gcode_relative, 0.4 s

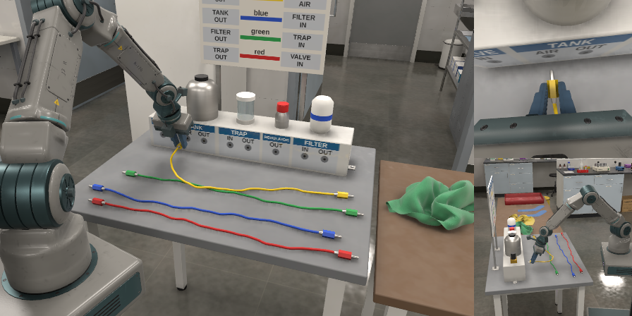R 641 177 898, 40 10 -91, 24 -97 0, 16. Base. Camera -237 -601 1450, 75 48 -46, 54 -84 1

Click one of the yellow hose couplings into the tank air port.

G91 G1 X16.6 Y5.6 Z0.6 A0.1 B0.5 C0.0 S0.0
